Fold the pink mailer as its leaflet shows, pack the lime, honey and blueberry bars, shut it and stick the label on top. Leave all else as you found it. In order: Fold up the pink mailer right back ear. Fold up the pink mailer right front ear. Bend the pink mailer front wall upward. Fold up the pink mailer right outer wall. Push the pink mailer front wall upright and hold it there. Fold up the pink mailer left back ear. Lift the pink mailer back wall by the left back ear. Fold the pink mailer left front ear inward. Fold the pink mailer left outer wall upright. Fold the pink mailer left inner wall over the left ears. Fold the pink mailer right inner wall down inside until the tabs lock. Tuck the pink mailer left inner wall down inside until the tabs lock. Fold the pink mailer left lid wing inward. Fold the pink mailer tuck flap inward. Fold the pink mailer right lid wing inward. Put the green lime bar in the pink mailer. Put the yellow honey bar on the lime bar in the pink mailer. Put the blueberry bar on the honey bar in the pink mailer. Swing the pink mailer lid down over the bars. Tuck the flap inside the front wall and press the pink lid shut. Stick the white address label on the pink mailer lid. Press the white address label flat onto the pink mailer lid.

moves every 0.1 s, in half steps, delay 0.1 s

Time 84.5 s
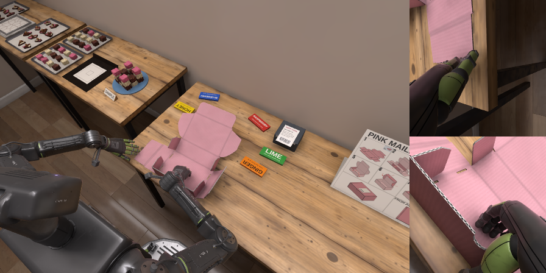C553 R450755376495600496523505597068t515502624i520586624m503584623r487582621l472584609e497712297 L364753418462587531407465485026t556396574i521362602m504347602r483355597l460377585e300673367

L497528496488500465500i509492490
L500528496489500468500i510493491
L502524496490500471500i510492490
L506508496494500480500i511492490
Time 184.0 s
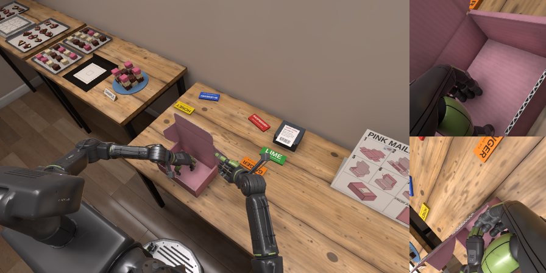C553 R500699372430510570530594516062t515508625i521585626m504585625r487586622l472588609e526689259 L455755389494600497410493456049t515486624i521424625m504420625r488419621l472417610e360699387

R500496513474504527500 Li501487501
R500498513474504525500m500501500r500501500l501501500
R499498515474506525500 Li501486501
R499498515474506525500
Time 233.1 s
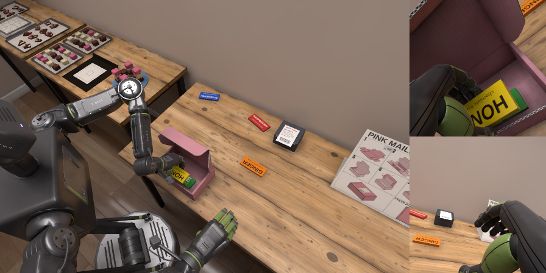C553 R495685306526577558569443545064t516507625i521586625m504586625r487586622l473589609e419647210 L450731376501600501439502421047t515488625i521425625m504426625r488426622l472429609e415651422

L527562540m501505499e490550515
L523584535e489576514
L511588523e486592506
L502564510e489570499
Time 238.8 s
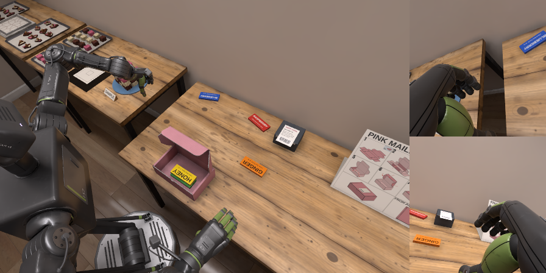C553 R495685306526577558569443545064t516507625i521586625m504586625r487586622l473589609e419647211 L416683464501600501480501402067t515495624i521412625m504412625r487411622l473411609e336636461

L467498600500490500500
L467498602500490500500i500499500m500499500l500498499
L465496601502490501500
L465496601503492499500
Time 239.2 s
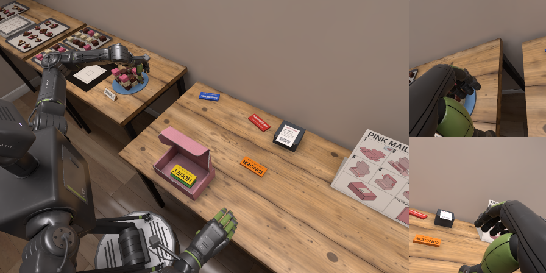C553 R495685306526577558569443545064t516507625i521586625m504586625r487586622l473589609e419647211 L409683487500600501487501401068t515495624i521412625m504412625r487411622l473411609e329644461

L466498599501492498500
L467498600501490498500l499497499
L467496602502490501500
L468496598502490501500t500501500r500499500l499496499
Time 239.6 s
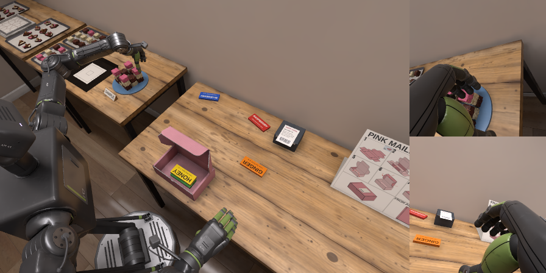C553 R495685307526577558569443545064t516507625i521586625m504586625r487586622l473589609e419647211 L401683510501600501494501400068t515495624i521411625m504411625r487411622l473412610e327646461

L473496583503492499500
L481496562503494499500
L489496532
L498496508
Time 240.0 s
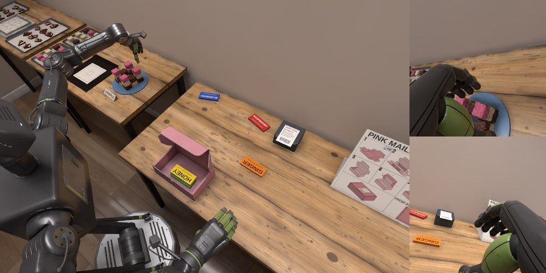C553 R495685307526577558569443545064t516507625i521586625m504586625r487586622l473589609e419647211 L395683528500600502500502400069t515495624i521411625m504411625r487410622l472409608e330645462

hold
hold
hold
hold
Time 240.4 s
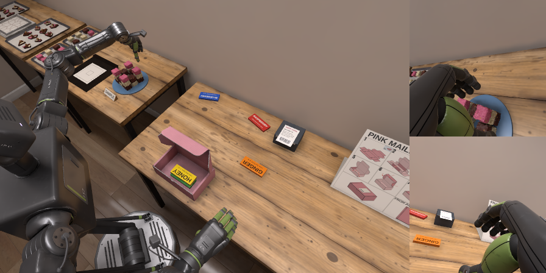C553 R495685307526577558569443545064t516507625i521586625m504586625r487586622l473589609e419647211 L395682530500600502500502400069t515495624i521411625m504411625r487410622l472408608e331644462

L497498496
L498498495
hold
L500496496
hold
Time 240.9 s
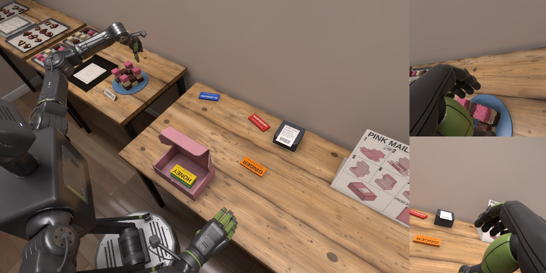C553 R495685307526577558569443545064t516507625i521586625m504586625r487586622l473589609e419647211 L395683529500600502500502400069t515495624i521411625m504411625r487410622l472408608e331645462

hold
B502500498
B511498490
B523496479
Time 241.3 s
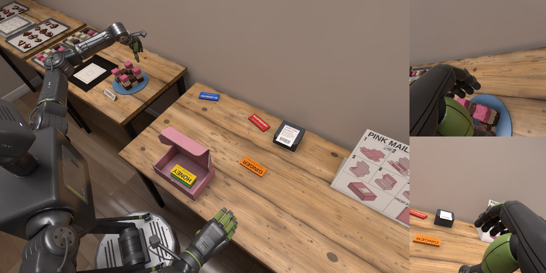C553 R495685306526577558569443545064t516507625i521586625m504586625r487586622l473589609e419647211 L396682529500600502500502400069t515495624i521411625m504411625r487410622l472408608e331645462

B535494468
B545493459
B551491454
B552491452
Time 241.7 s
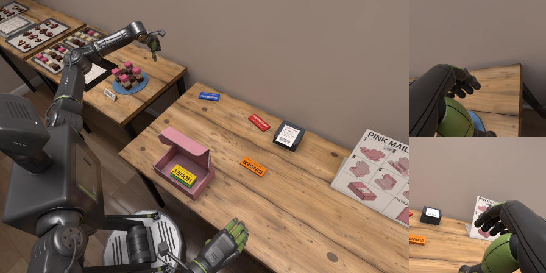C553 R505685297531577556573443538064t516507625i521586625m504586625r487586622l473589609e422647209 L426682528501600502491502400069t515495624i521411625m504411625r487410622l472408608e357644467

B549491455
B544492460
B534494468
B523496478
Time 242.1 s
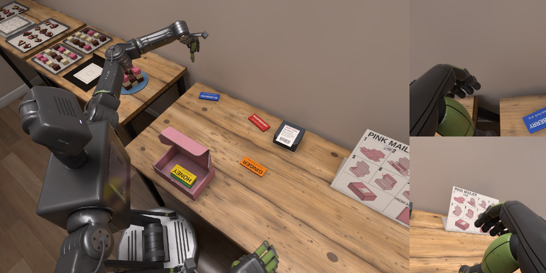C553 R523685282538577551577443528064t516507625i521586625m504586625r487586622l473589609e426646205 L476683521500600502477502403069t515495624i521411625m504411625r487410622l472408608e396645470

B511498489
hold
hold
hold
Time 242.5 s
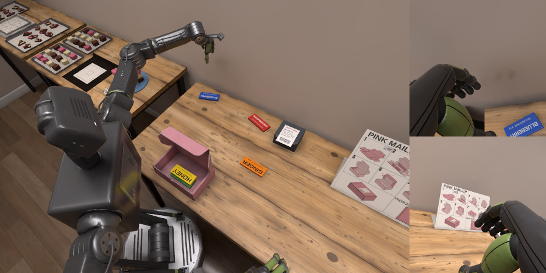C553 R526685276540577549578443525064t516507625i521586625m504586625r487586622l473589609e427646204 L489682517500600502473502404069t515495624i521411625m504411625r487410622l472408608e408645470

hold
hold
hold
hold
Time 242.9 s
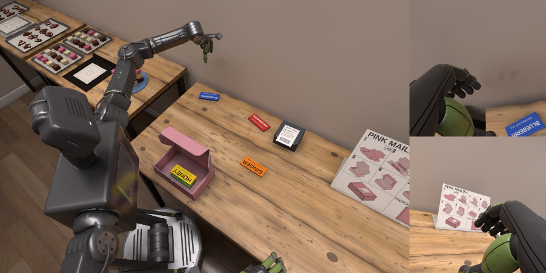C553 R525685277540577549578443525064t516507625i521586625m504586625r487586622l473589609e427647204 L488682518501600502473502404069t515495624i521411625m504411625r487410622l472408608e408644470

hold
hold
L497542501
L499586502
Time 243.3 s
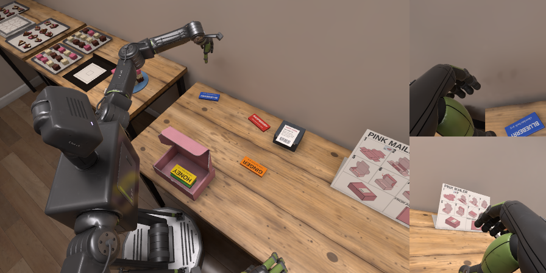C553 R526685277540577549578443525064t516507625i521586625m504586625r487586622l473589609e427647204 L489683518501600502473502404069t515495624i521411625m504411625r487410622l472408608e408645470

L496606503
L496604505
L494604504
L495602502
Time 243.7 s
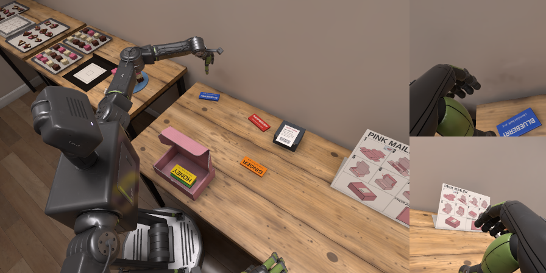C553 R526685277540577549578443525064t516507625i521586625m504586625r487586622l473589609e427647204 L488704518500600502473502404069t515495624i521411625m504411625r487410622l472408608e408649470

L496600503
L496600503
L497584501
Re502500501 L497564501e519524498
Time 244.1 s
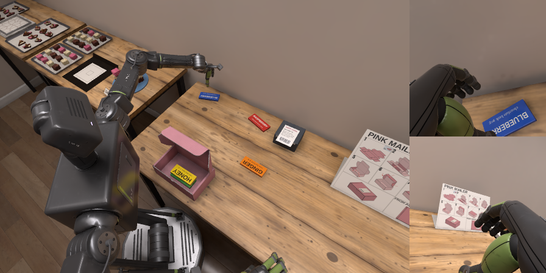C553 R526685277540577549578443525064t516507625i521586625m504586625r487586622l473589609e427647204 L488726519500600502474502404069t515495624i521411625m504411625r487410622l472408608e412653470

L497532501
L496508500
hold
hold
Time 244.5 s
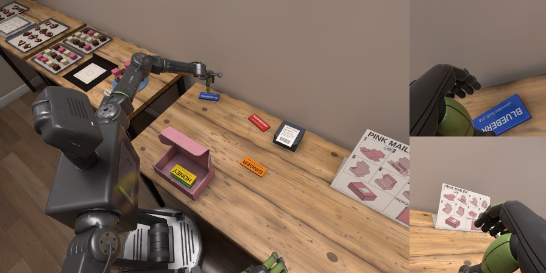C553 R526685277540577549578443525064t516507625i521586625m504586625r487586622l473589609e427647204 L487736520501600502474502404069t515495624i521411625m504411625r487410622l472408608e415656469

hold
hold
hold
L500496500
hold
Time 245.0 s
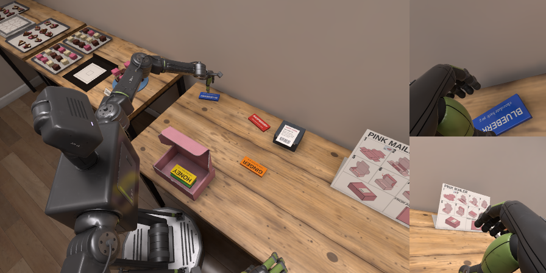C553 R526685277540577549578443525064t516507625i521586625m504586625r487586622l473589609e427647204 L487736520501600502474502404069t515495624i521411625m504411625r487410622l472408608e415656469

hold
hold
L498534499
L499570502
L501584503
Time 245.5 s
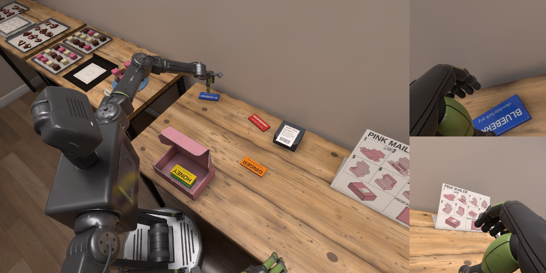C553 R526685277540577549578443525064t516507625i521586625m504586625r487586622l473589609e427647204 L487738520501600502474502404069t515495624i521411625m504411625r487410622l472408608e416657469

L502578501
L499556497
L496530498
L498510499
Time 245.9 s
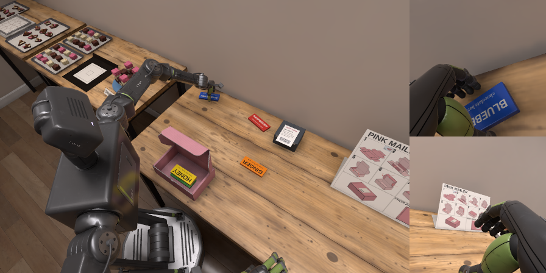C553 R526685277540577549578443525064t516507625i521586625m504586625r487586622l473589609e427647204 L488755520500600502474502404069t515495624i521411625m504411625r487410622l472408608e424663467

Lt501493500i500506500m500506500r500505500l500505501
L498504499t500487500i500512500m500512500r500511500l500512501
Lt501487500i500512500m500512500r500511500l500513500
Lt501487500i500507500m500510500r500511500l500510500
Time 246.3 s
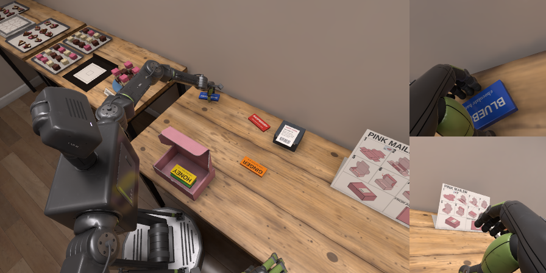C553 R525685276540577549578443525064t516507625i521586625m504586625r487586622l473589609e427647204 L488756520501600501474502404062t514494624i521417625m504416625r487415622l472414610e425664467

Lt501488500i500505500r500505500l500504500
Lt501498500i500501500m499500500r500504500l500502500
Lt501494500i500502500m500500499r500503499l500502500
Lt501490499i500504499m500501499
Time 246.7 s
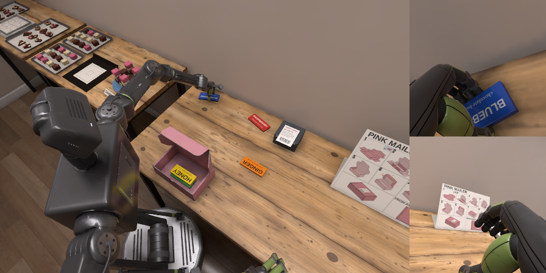C553 R526685276540577549578443525064t516507625i521586625m504586625r487586622l473589609e427647204 L488756520501600501474501404050t514489624i521424625m504424626r487424622l472424609e425664467

Lt501489499
Lt501486499i500506499m500504500r500501500l500503500
Ll500503500
hold
Ll500502500
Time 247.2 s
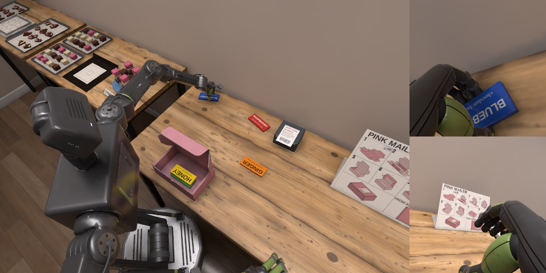C553 R526685276540577549578443525064t516507625i521586625m504586625r487586622l473589609e427647204 L488756520501600501474501404048t515489624i521426625m504425625r487425622l472428609e425664467

Lt501486499m500503499
hold
Li500506500
hold
L497496501
L497484501
L498458504t500486499i499506499
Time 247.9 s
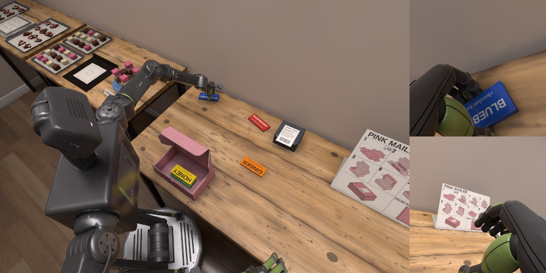C553 R526685276540577549578443525064t516507625i521586625m504586625r487586622l473589609e427647204 L487756520500600501474502404048t515488624i521426626m504425625r487425622l472429609e425664467

L499430502
L496408498e461460512
L497404496
L497436496
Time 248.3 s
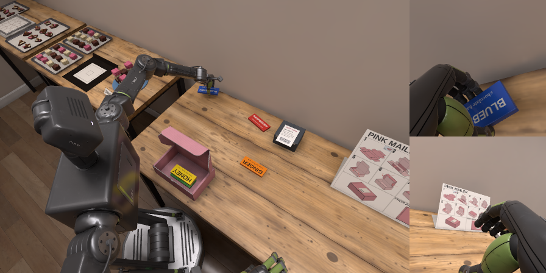C553 R526685277540577549578443525064t516507625i521586625m504586625r487586622l473589609e427646204 L487740520501600502474502404047t515488624i521425626m504425625r487425622l472429609e418658469

hold
L500496500
hold
L498490499t499487498m500505499
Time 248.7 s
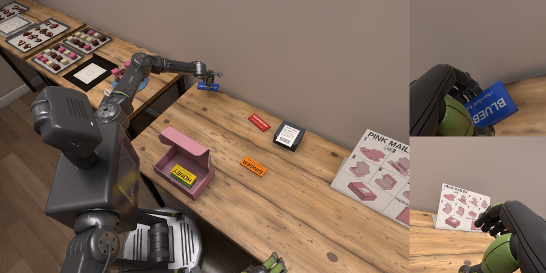C553 R526685277540577549578443525064t516507625i521586625m504586625r487586622l473589609e427647204 L487735520501600502474502404047t515488624i521425626m504425625r487425622l472429609e415656469

L497452496
L496410498
L496392498
L496390498
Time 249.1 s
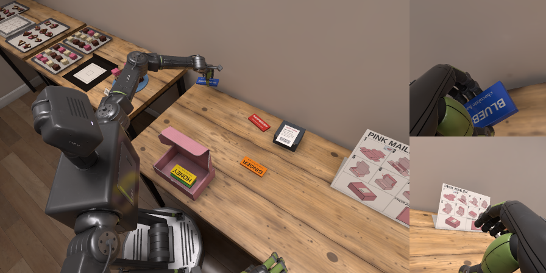C553 R526685277540577549578443525064t516507625i521586625m504586625r487586622l473589609e427647204 L487723520501600502474502404047t514488624i521425626m504425625r487425622l472429609e411654470

L499390497
L499392497
L497392496
L496396498
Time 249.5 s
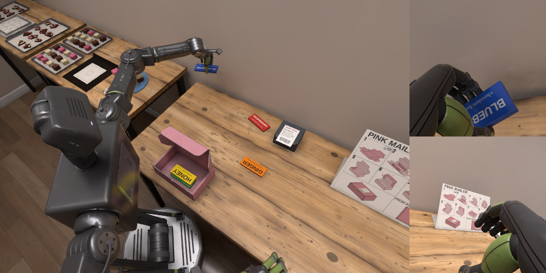C553 R526685277540577549578443525064t516507625i521586625m504586625r487586622l473589609e427647204 L488700520501600502473502404047t514488624i521425626m504425625r487425622l472429609e407651470

L496410498
L499430497
L499460497e510484498
hold
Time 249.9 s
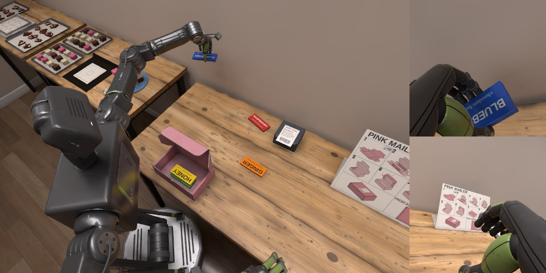C553 R526685277540577549578443525064t516507625i521586625m504586625r487586622l473589609e427647204 L488683520501600502473502404047t514488624i521425626m504425625r487425622l472429609e408649470

hold
hold
hold
L496496498
hold
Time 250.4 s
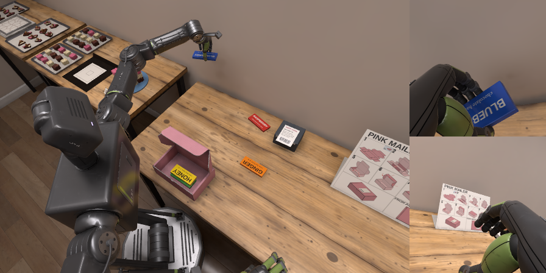C553 R526685277540577549578443525064t516507625i521586625m504586625r487586622l473589609e427647204 L487682520501600502473502404047t514488624i521425626m504425625r487425622l472429609e409647470

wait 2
Lt499487499i500507499 B499499503
B497497510
B493494522
B489491534
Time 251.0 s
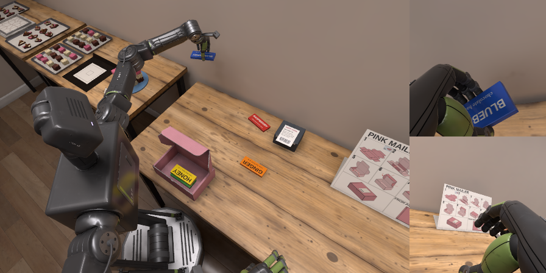C553 R526685279539577550578443527064t516507625i521586625m504586625r487586622l473589609e428647204 L483683521500600502475502403047t514488624i521426626m504425625r487425622l472429609e406647469

L494494495 B485487545
B482484553
B480482561
B478480568
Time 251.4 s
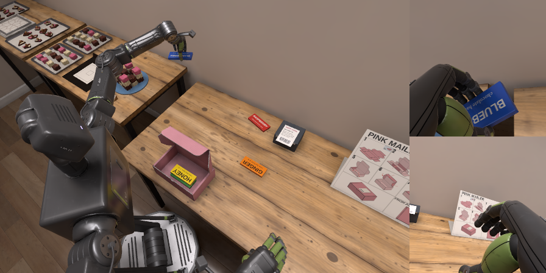C553 R527685290532577555573443538064t516507625i521586625m504586625r487586622l473589609e440646202 L449682524500600502489502401047t513488624i521426626m504425625r487425622l472429609e384648463

B477478574
B476477577
B476477578
B475477578
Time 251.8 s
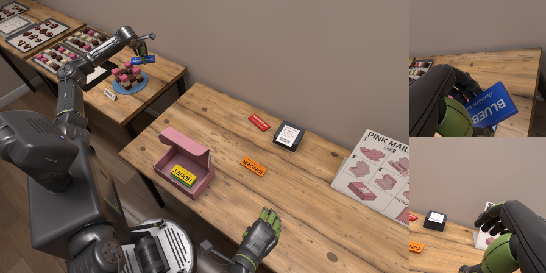C553 R526685308519577561563443553064t516507625i521586625m504586625r487586622l473589609e460646204 L398682519500600502512502401047t513488624i521426626m504425625r487425622l472429609e349647446

B476478576
B477480571
B479481565
B482483558
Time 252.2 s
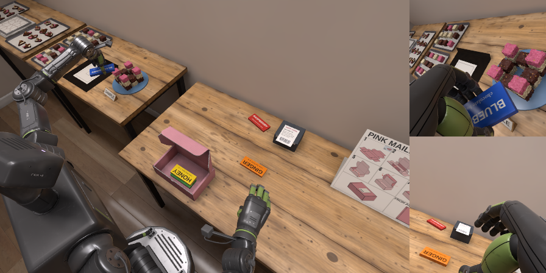C553 R520685326505577564550443566064t516507625i521586625m504586625r487586622l473589609e480647209 L348682503500600502534502406047t513488624i521426626m504425625r487425622l472429609e316647420

B484485550
B487489540
B491492529
B494495518
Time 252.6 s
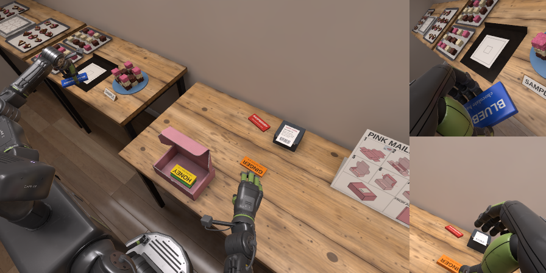C553 R515685336495577564540443572064t516507625i521586625m504586625r487586622l473589609e492647216 L320682487499600502547503412047t513488624i521426626m504425625r487425622l472429609e298647398

R501500503
hold
hold
hold
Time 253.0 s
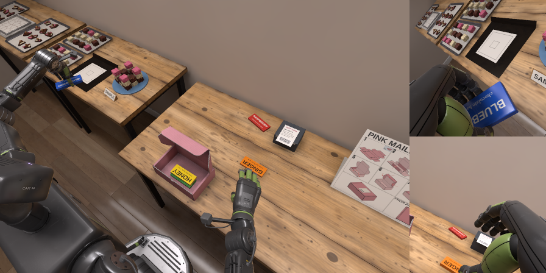C553 R514685338494577563538443573064t516507625i521586625m504586625r487586622l473589609e494647217 L316682485499600502548502413047t513488624i521426626m504425625r487425622l472429609e295647394

hold
hold
L534496466500508500500
L569496436500514500500t501486499
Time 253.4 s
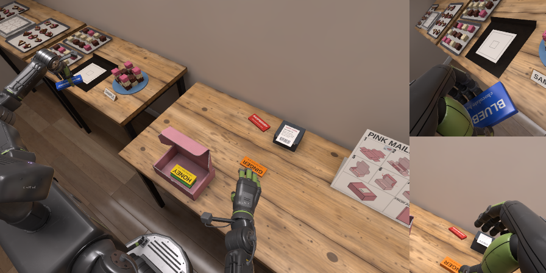C553 R514685338494577563538443573064t516507625i521586625m504586625r487586622l473589609e494647217 L316682484499600502548502412047t513488624i521426626m504425625r487425622l472429609e295647394

L583494425502516501500
L583496425500518500500
L583496425498518499500
L581496424498518499500
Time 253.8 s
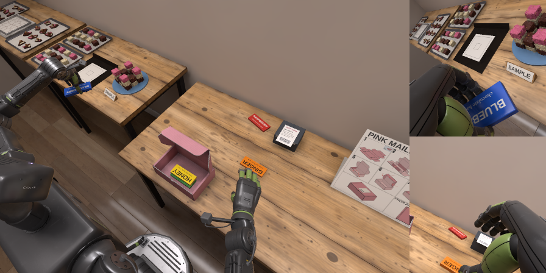C553 R514685338494577563538443573064t516507625i521586625m504586625r487586622l473589609e494647217 L334682469499600503536503407047t514488624i521426626m504425625r487425622l472429609e291650390

L583498425500518500500
L583498425500518500500
L582496426498518499500
L582496426498518499500e520478514
